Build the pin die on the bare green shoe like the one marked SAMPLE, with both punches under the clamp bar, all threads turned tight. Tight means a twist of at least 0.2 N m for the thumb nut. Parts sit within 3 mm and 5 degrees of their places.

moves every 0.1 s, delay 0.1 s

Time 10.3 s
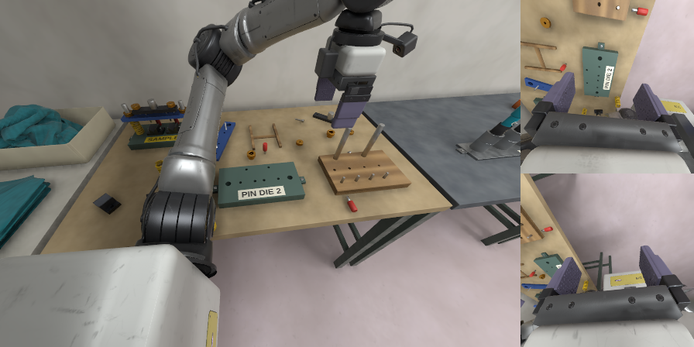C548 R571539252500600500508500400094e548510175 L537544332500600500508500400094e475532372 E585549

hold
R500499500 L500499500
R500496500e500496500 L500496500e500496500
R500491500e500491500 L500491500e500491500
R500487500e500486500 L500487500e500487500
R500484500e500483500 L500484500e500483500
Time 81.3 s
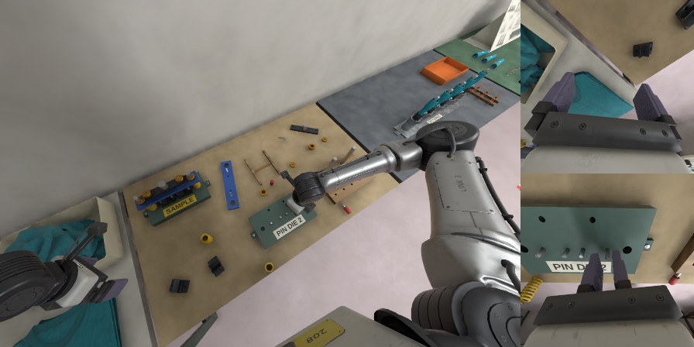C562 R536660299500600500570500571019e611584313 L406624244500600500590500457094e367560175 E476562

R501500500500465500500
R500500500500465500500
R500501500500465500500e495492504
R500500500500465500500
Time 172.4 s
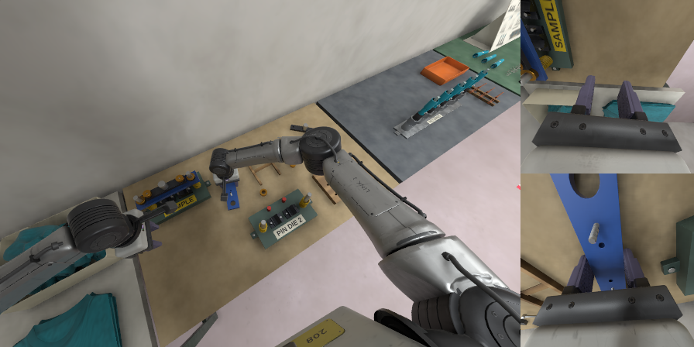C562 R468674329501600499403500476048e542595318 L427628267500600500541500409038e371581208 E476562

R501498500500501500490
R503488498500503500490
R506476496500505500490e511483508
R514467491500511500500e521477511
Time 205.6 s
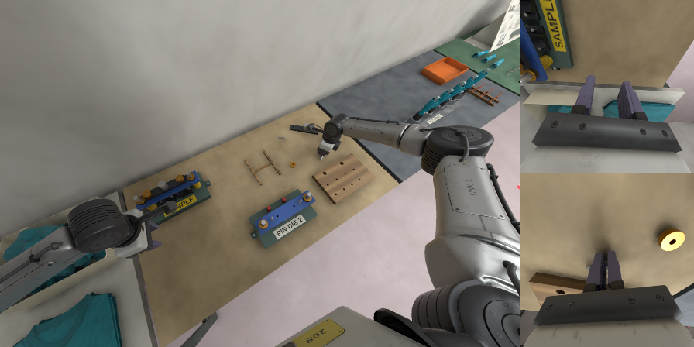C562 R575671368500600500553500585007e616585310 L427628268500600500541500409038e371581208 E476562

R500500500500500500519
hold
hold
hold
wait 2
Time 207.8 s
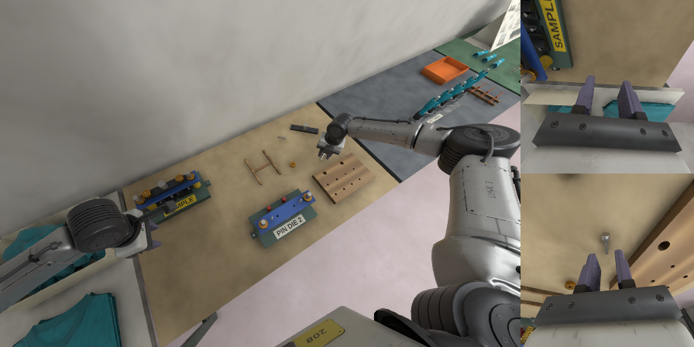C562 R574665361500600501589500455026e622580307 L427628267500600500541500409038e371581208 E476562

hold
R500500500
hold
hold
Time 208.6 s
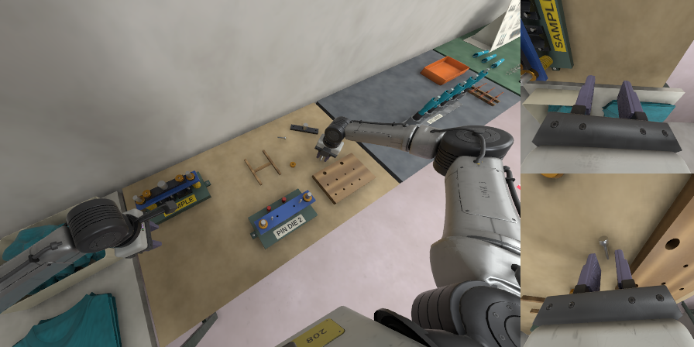C562 R573669361500600500585500448026e621582308 L427628268500600500541500409038e371581208 E476562

R500512499
R501504500
hold
hold
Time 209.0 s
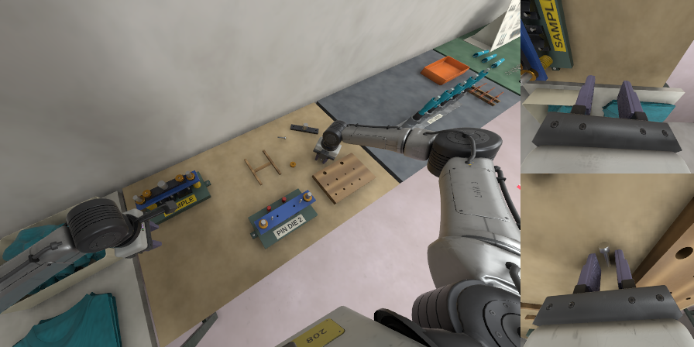C562 R573673361501600500586500449026e619584309 L427628267500600500541500409038e371581208 E476562

R499500500500500500474 L500500500500500500490
hold
L500500500
hold
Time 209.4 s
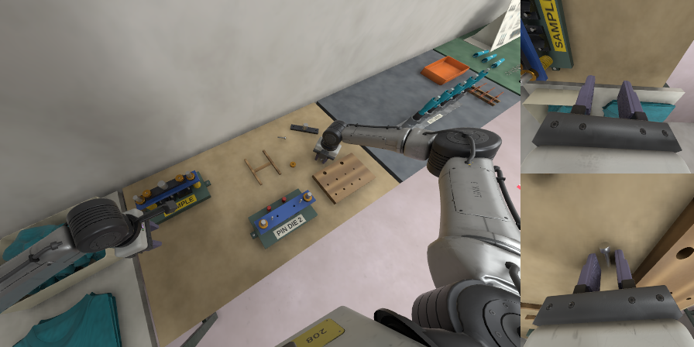C562 R573673361500600500586500449026e619585309 L427628268500600500541500409037e371581208 E476562

hold
hold
hold
hold
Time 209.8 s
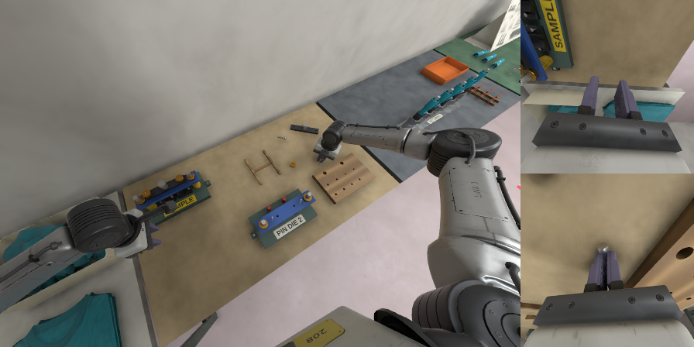C562 R573673361500600500586500449005e619585309 L427628267500600500541500409028e371581208 E476562

R500498499 L501499501
R498487498500496500500 L509495506501500497500
R494475496502492499500 L520489512503500493500
R484467491504485498500 L531484518506500487500
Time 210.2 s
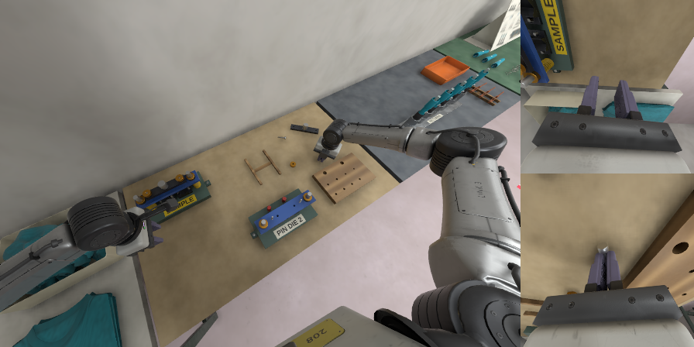C562 R572670360501600501588500452005e620584308 L430626269503600501541500409028e371581209 E476562

R473466483506478498500 L537481522508500483500
R465469477507473498500e503486500 L540479524509500480500
R463473476508471498500e499489502 L542479525510500478500
R461476476509469499500e497492503 L543480525510500478500
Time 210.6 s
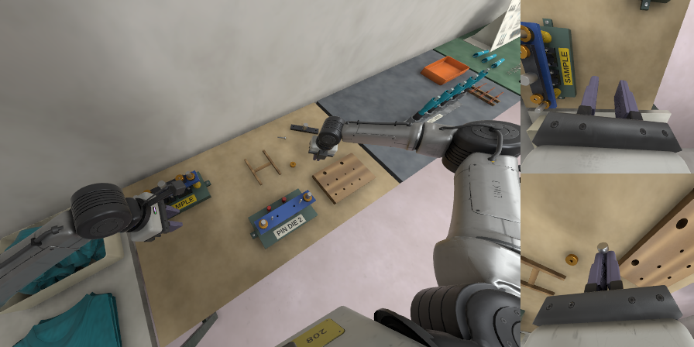C562 R560656353502599512599500485005e623578307 L446618279529595513541500409028e373583216 E476562

R460479475509467501500e495494504 L544483525510500479500
R459481474509466502500e496495504 L543489525509500481500
R460482475509467503500e494495505 L540497522507500484500
R460483475508467504500 L530507516504500490500
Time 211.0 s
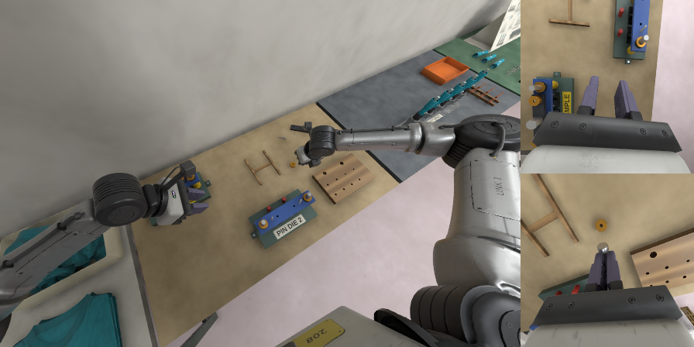C562 R542646341491597525594500535005e621575309 L465612290555579525541500409028e378589224 E476562

R460484475508466506500 L519514509
R460485474507466507500 L509511503
R460485473506467507500
R459485473506467509500
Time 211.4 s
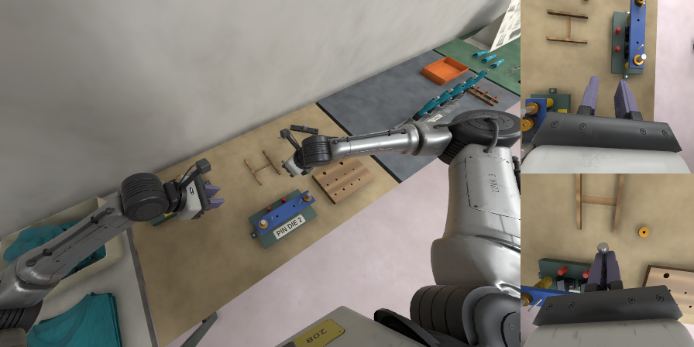C562 R525640330470592526564500577005e617574311 L472616293560575526541499409028e383595229 E476562

R458485472505466510500e484495509
R458485470503466509500
R457485469502467509500
R457486468500468510500
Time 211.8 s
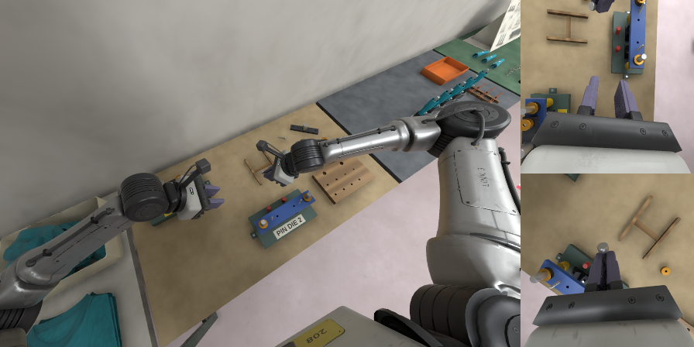C562 R506633317448585510518500598005e611572315 L472616293560575527541500409028e383595229 E476562

R457486468499470509500
R458486468499472508500e463495514
R459487470499475508500e463495513
R467489475499481506500
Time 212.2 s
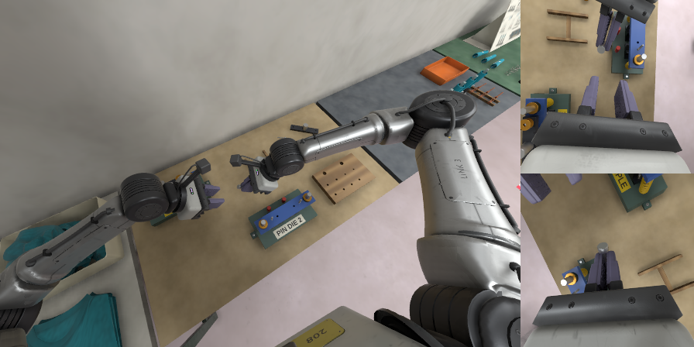C562 R487627303439577483474500597005e596571321 L472616293560576527541500409028e383595229 E476562

R477492482499488504500 L500500500
R488496490499494502500
hold
R500500500
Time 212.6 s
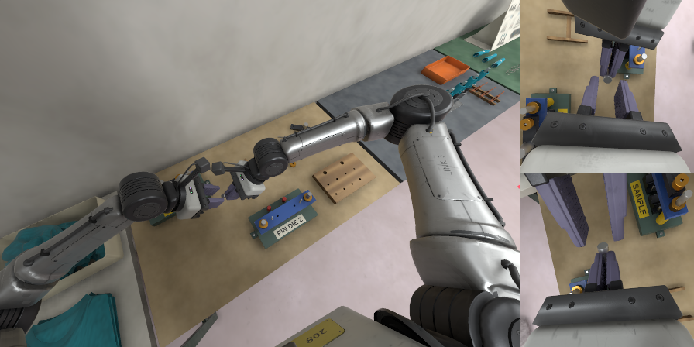C562 R479623296438574472459500591005e586570324 L472615293560576527541500409028e383594229 E476562

hold
L500501500
L503504501
L505507502
L506508503
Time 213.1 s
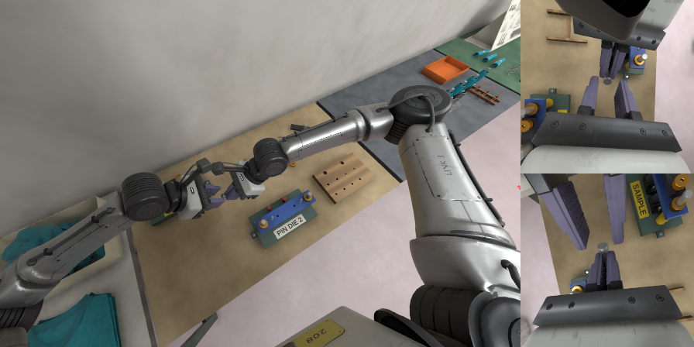C562 R479623296438574472459500591005e586570324 L473616293560576527541500409028e383595229 E476562

L506508503e504500504
L504505501e502499502
hold
hold
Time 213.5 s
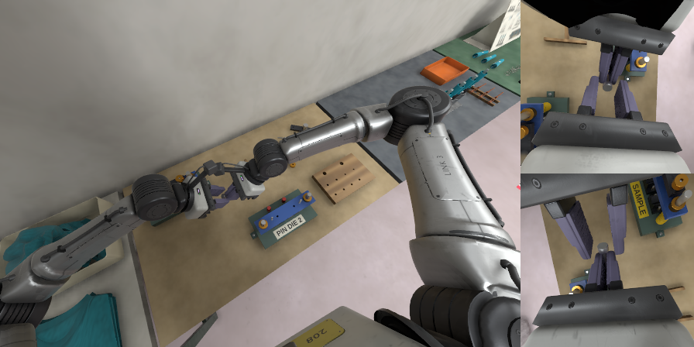C562 R479624296438574473459500591005e585570324 L475620294560576527541500409028e384596231 E476562

hold
L500500500501500500472
hold
L500500500
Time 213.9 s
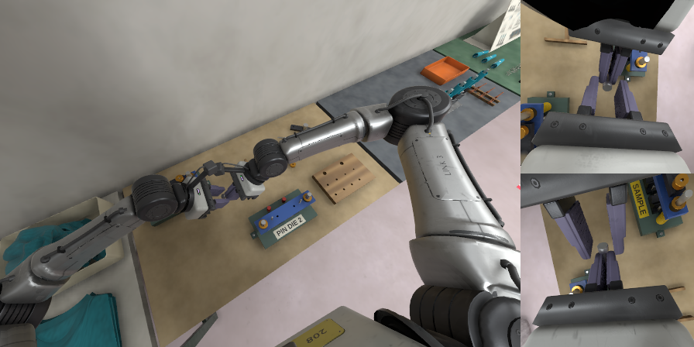C562 R479624296438574473459500591005e585571324 L475620294560575527541500409028e384596230 E476562

hold
hold
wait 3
R500500500500500500514
hold
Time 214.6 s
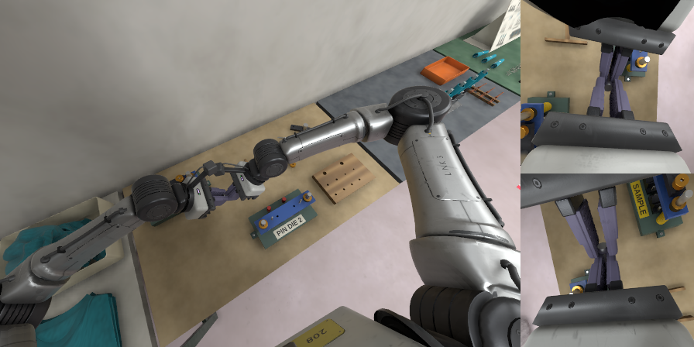C562 R479624296438574473459500591005e586571324 L475620294560575527541500409012e384597230 E476562

hold
hold
hold
hold
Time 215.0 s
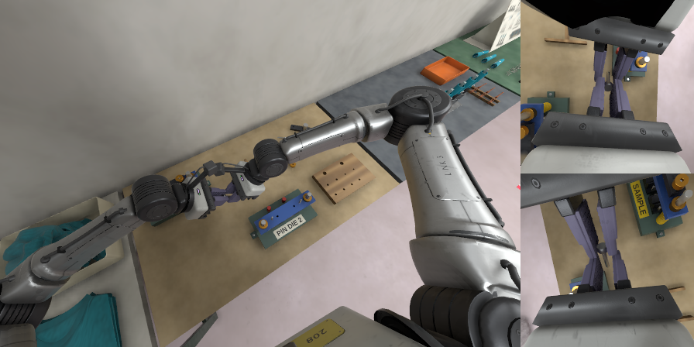C562 R479624296438574473459500591019e586571324 L475620294560575527541500409012e384597230 E476562

R505495502
R514486506500500499500
R526484514501500497500
R537488522503500494500
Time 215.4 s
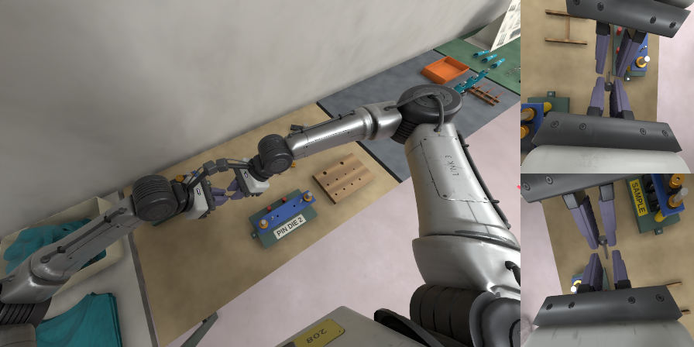C562 R483620298439574473459500591019e589569323 L475620294560575527541500409012e384597230 E476562

R545494526504500491500 L507501500499499502500
R547500528505499489500e533488487 L519502501498499505500
R548504529505499488500e528489487 L532504502496499508500
R548505531506500487500e526491487 L542506502494498512500
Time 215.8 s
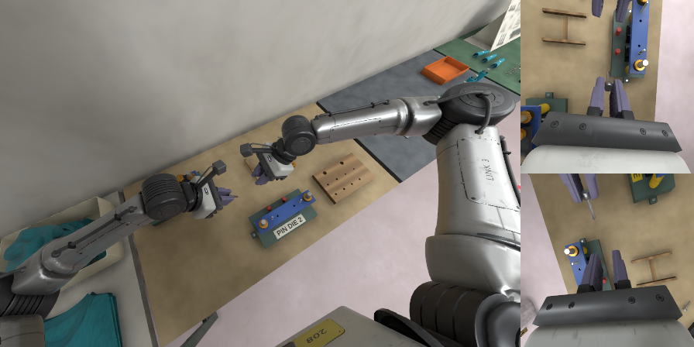C562 R502618310450584478459500591019e604565319 L480620295556579526542500409012e387596234 E476562

R548506530506500486500 L546507502493498515500
R548507530506500486500 L544507502492498516500
R548508530507500486500 L542508501492497516500
R547508530507500486500e517497489 L540508500492497516500
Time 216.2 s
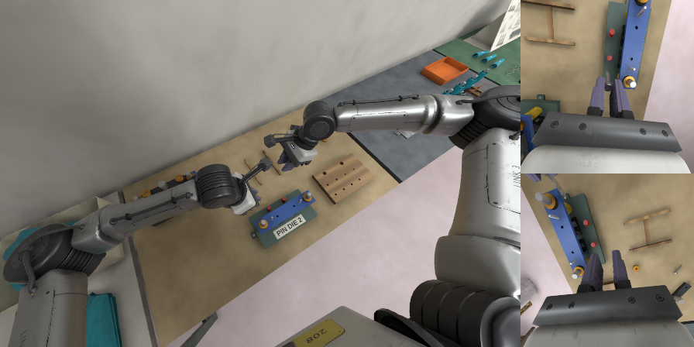C562 R524621323468594485459500591019e615562313 L500624295536592518545500411012e404593255 E476562

R547508530506500486500e514494490 L540508500492497515500
R547509531506501487500 L541509501492498515500
R547509530506501488500 L543513501492498515500
R546509529505500489500 L544516501492498514500
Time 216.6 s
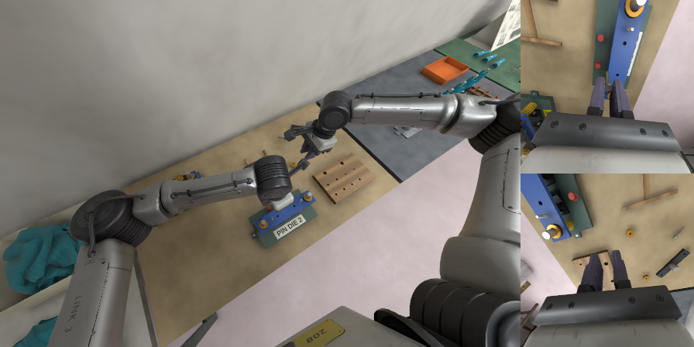C562 R544624336487599495459500591019e623560308 L518627296513599507548500412012e429588270 E476562

R540508525504500491500 L535520500494498511500
R531507520503500493500 L520523500497499507500
R518505512502500496500 L507518500
R506502505 L501509500499500500500
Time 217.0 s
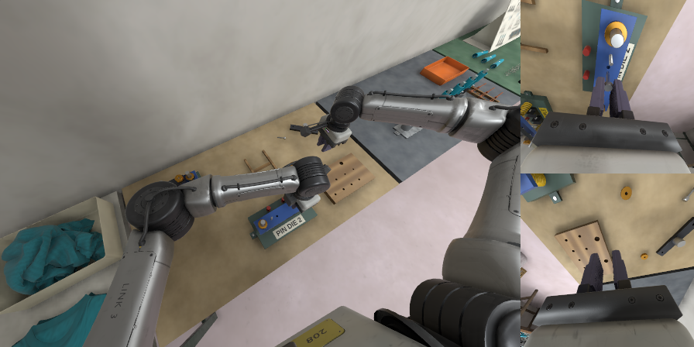C562 R560628346499600499459500591019e627562304 L530636296498600499551500414012e451588275 E476562

R501500501
L500500500500500500500
hold
hold
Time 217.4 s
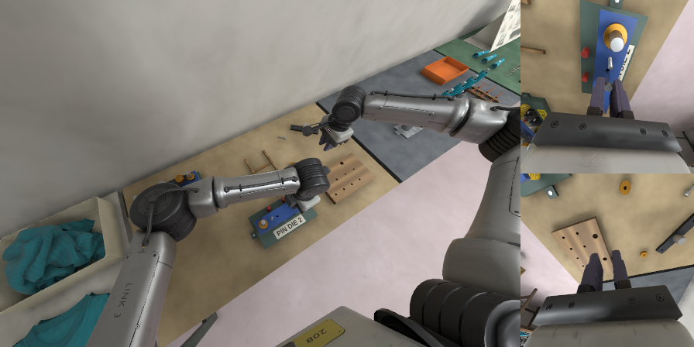C562 R561628347500600500459500591019e628562304 L531638296498600499551500414012e452590275 E476562

L500502500
L500504500501500499500
L500506500
L500506500
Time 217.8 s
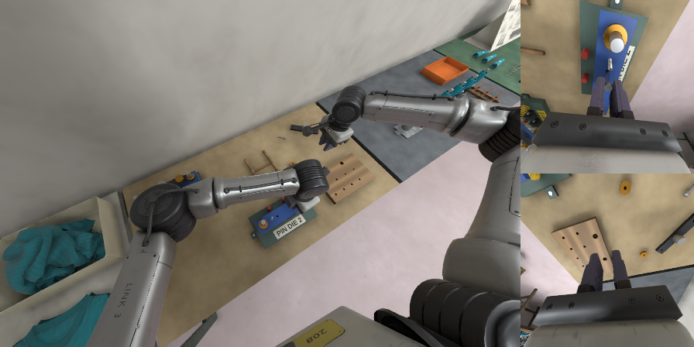C562 R561628347500600500459500591019e628562304 L531639296499600500551500414012e452590275 E476562

hold
hold
hold
L500508500
L500516500
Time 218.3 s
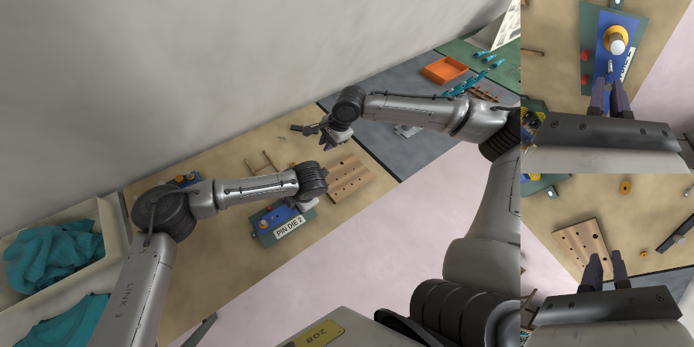C562 R561628347500600500459500591019e628562304 L531640296499600500551500414012e452591274 E476562

L500518500
L500516500
L500509500
L500503500
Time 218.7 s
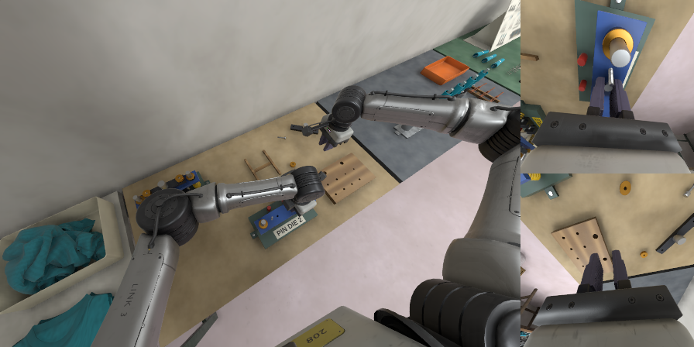C562 R561628347500600500459500591019e628562304 L531647296499600500551500414012e453595273 E476562

hold
hold
L500501500500500500510
L500501500500500500509
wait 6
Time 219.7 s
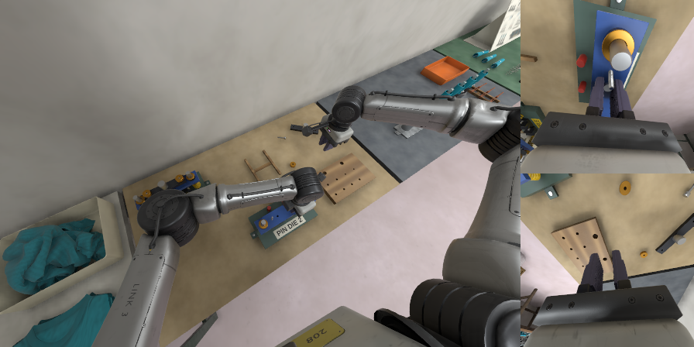C562 R561628347500600500459500591019e628562304 L531648296499600500550500414019e453595273 E476562

R500502502500508500500e498497502 L499493500e499492502
R501505506500522500500 L498480499
R501506508500532500500 L488470497
R501506507500535500500 L472468492500501500500
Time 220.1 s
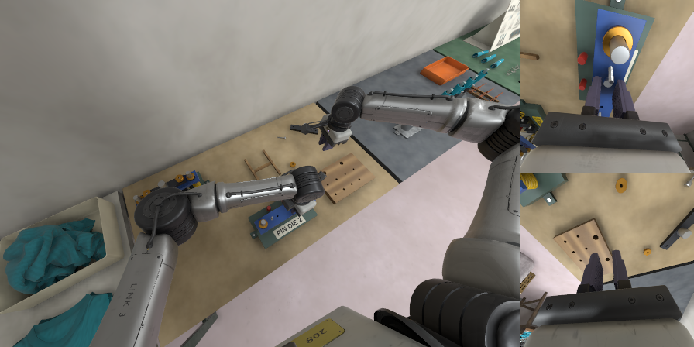C562 R561629348500600500473500596019e627562304 L530644296499600500551500414021e452593274 E476562

R500506506500536500500 L459472488500502500500
R501506506500536500500e496499503 L452479486
R502505506500535500500 L450485486499502500500
R501504506500535500500 L450489485499502500500
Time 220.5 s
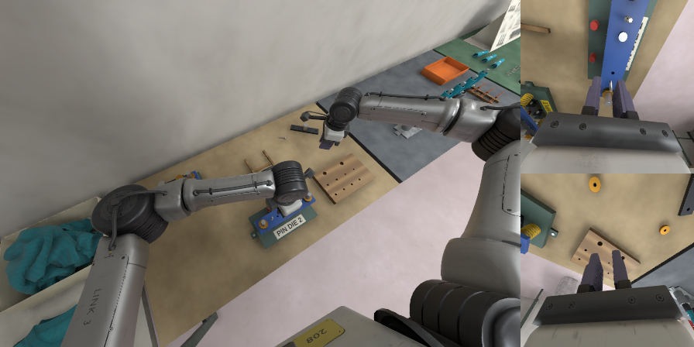C562 R562632351500600500527500596019e626563305 L514632291499600500549501413021e435587272 E476562

R501505505500535500500 L449491484500502500500
R501505505500536500500 L447493484500502500500
R501505506500536500500e497498502 L447495484500502500500
R501505506500535500500 L448496485499502500500
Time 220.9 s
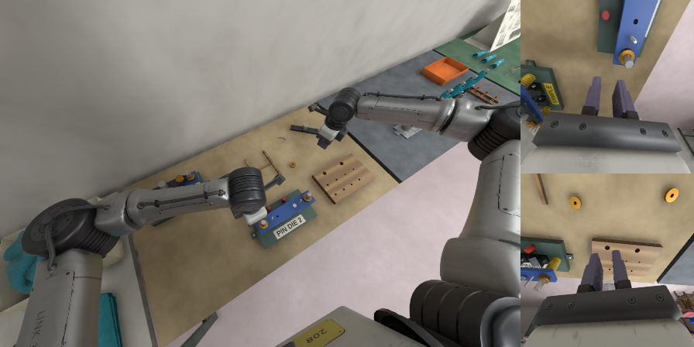C562 R562634354500600500573500568019e625564306 L492628284500600500546500411021e413584263 E476562

R501504506500535500500 L448496485499502500500
R501505506500535500500 L448497484500502500500e458490462
R501506506500536500500 L448498484500502500500
R501507507500536500500 L449498485500502500500
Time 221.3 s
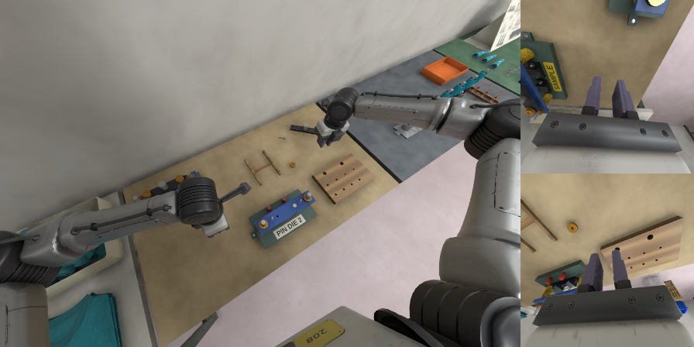C562 R563636356500600500598500522019e623564307 L469626278500600500544500410021e393581248 E476562

R501505507500527500500 L455499487
R501502504500512500500 L465500489
L478500493
L491500498
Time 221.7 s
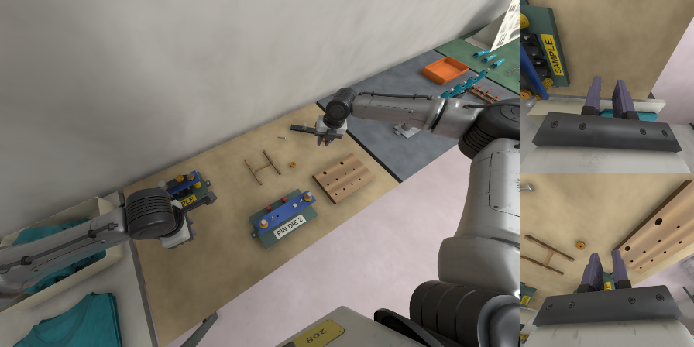C562 R563638359500600500599500484019e622565308 L449625272500600500542500409021e379579229 E476562

L499500500500501500500
hold
hold
B504500500
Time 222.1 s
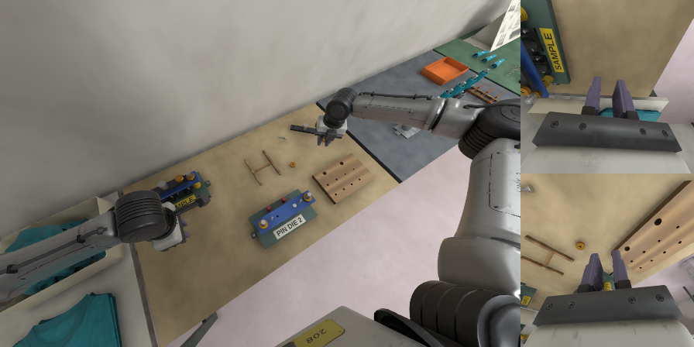C562 R563638359500600500599500484019e622565308 L447625271501600500541500409021e378579227 E476562

B517502500
B531504500
B541504500
B540504501
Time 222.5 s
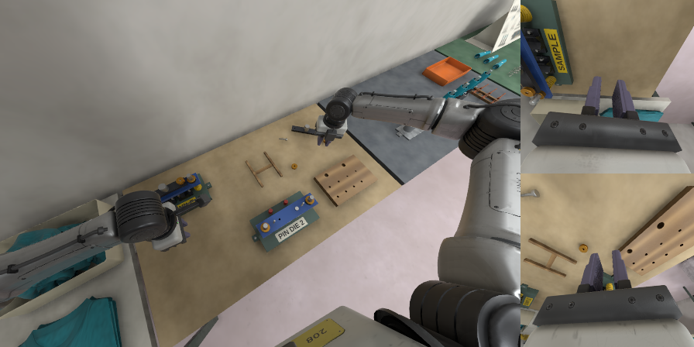C562 R564638358500600500599500484019e622565309 L447626271500600500541500409021e377579228 E476562

R501500500 B529504500
B513502500
hold
hold
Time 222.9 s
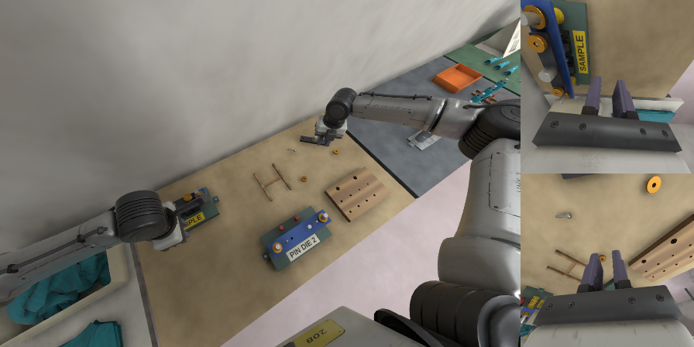C562 R563638359500600500599500484019e622566308 L447625271500600501541500409021e378579227 E476562

hold
hold
L499500501
hold
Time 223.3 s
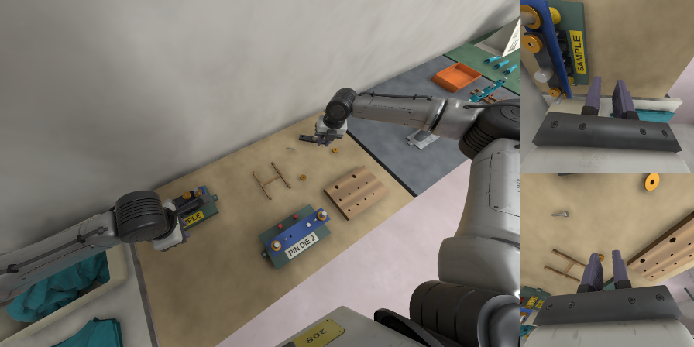C562 R563638359500600500599500484019e622566308 L447625271500600500541500409021e378579227 E476562

hold
hold
R491506506500509500511
R483512511500518500500
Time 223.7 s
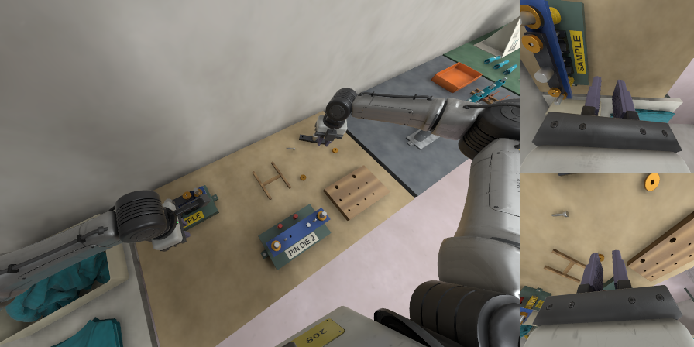C562 R563638359500600500599500484019e622565308 L447626271500600500541500409021e378579227 E476562

R477516514500525500500
R477516515500530500500
R478516515500533500500
R480516514501533500500e474507513
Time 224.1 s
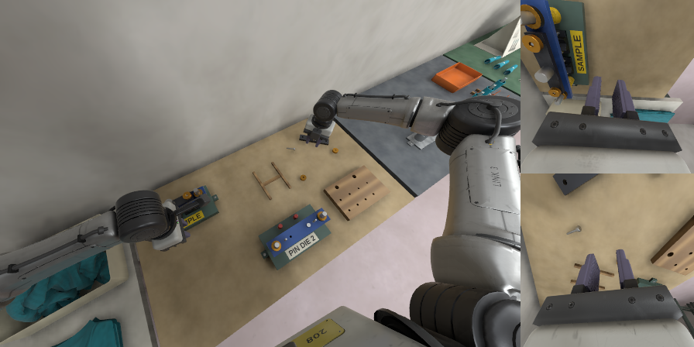C562 R555644364500600499587500450030e612569315 L447626271500600500541500409021e378579227 E476562

R480516513501533500500e475507511
R481516513500533500500e476508509
R481517512500533500500e474509509
R481519512500532500500e473511508
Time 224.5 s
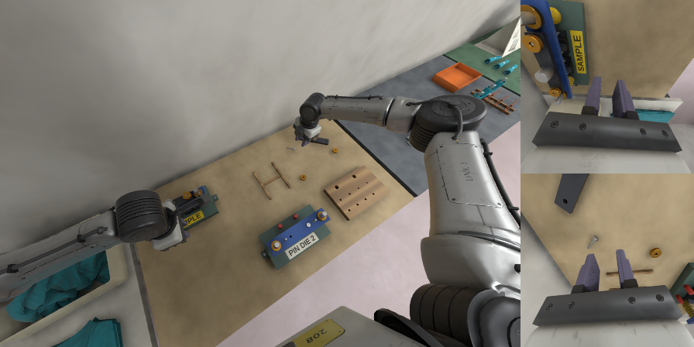C562 R546651370500600500552500414030e601572320 L447625271500600500541500409021e378579227 E476562

R480521513501532500500
R481525512501531500500
R487524508501523500500
R493521504500513500500
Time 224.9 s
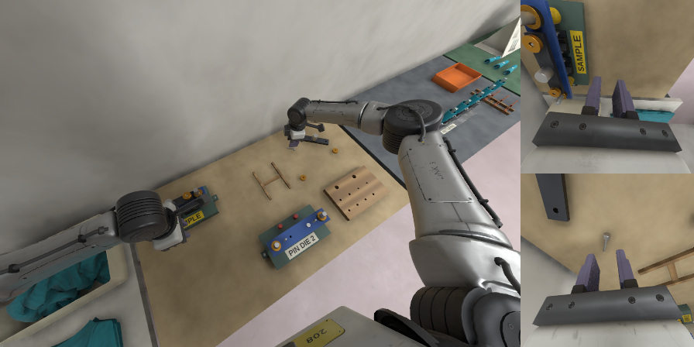C562 R537661376500600500505500400030e588579323 L447626271500600500541500409021e378579227 E476562

R498513502500506500500
hold
hold
hold
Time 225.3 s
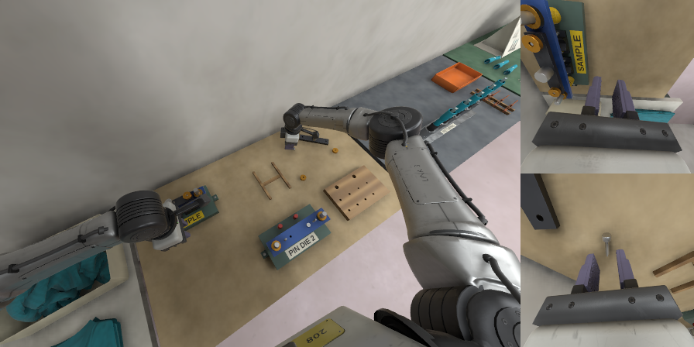C562 R535667377500600500492500400030e584583323 L447626271500600500541500409021e378579227 E476562

hold
R500507500500498500500
R499513500500497500500
R499515499
R499513500
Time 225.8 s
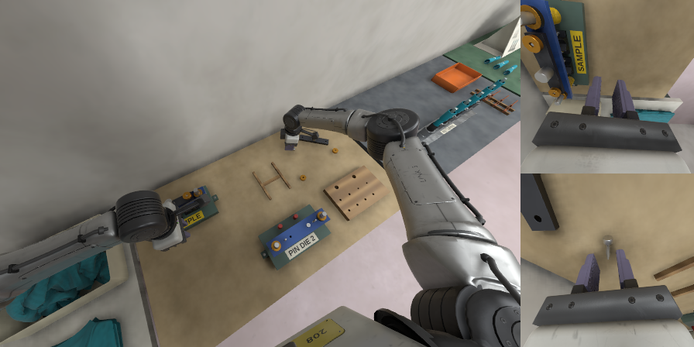C562 R535670377500600500495500400030e583585323 L447626271500600500541500409021e378579227 E476562

R500508501
R500503500
hold
hold
